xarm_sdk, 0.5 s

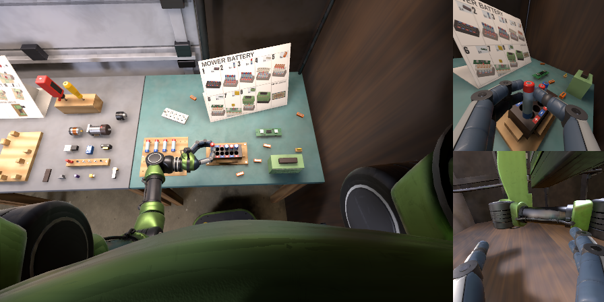R -2 -227 1275, -13 -2 99, -99 3 -13, 126, tips 0 -75 146, 12 74 147, -12 74 147. L 436 18 977, 54 -82 -19, -82 -56 10, 12, tips 0 15 144, 12 -15 145, -12 -14 146. Base. Head -7 68. Camera 85 -7 1794, 37 -4 -93, -12 -99 0
right.set_servo_cartesian([-1.5, -226.8, 1275.2, -7.5, -1.3, 88.7])
right.set_gripper_position(850)
right.move_thumb(0.0, -74.9, 145.6)
right.move_index(11.5, 73.7, 146.7)
right.move_middle(-11.5, 73.7, 146.7)
left.set_servo_cartesian([436.2, 17.7, 976.8, 151.7, -77.7, -27.8])
left.set_gripper_position(83)
left.move_thumb(0.0, 14.9, 143.8)
left.move_index(11.5, -15.3, 145.5)
left.move_middle(-11.5, -13.8, 146.1)
base.move(0.0, 0.0, 0.0)
head.move(-6.9, 68.2)

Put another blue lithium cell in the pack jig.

right.set_servo_cartesian([-0.6, -227.0, 1275.1, -7.5, -1.2, 88.7])
right.move_thumb(0.0, -74.8, 145.6)
right.move_index(11.5, 73.6, 146.8)
right.move_middle(-11.5, 73.6, 146.8)
left.set_servo_cartesian([444.2, -23.1, 966.2, 88.5, -89.8, 31.7])
left.set_gripper_position(0)
left.move_thumb(0.0, 2.3, 139.1)
left.move_index(11.5, -6.4, 142.4)
left.move_middle(-11.5, 0.1, 140.2)
base.move(0.1, 0.0, 0.0)
head.move(-7.0, 68.2)
